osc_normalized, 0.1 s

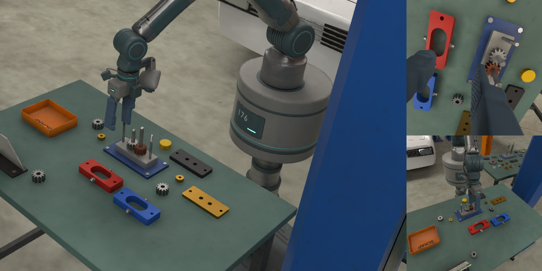R 654 -52 170, 2 0 -100, -98 -20 -2, 52. Base. Camera 1520 1192 1170, -57 -60 -56, -77 63 12

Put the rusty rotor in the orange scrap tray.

[-0.120, 0.014, -0.030, 0.000, 0.000, 0.000, -0.15, 0.000, 0.000, 0.000]
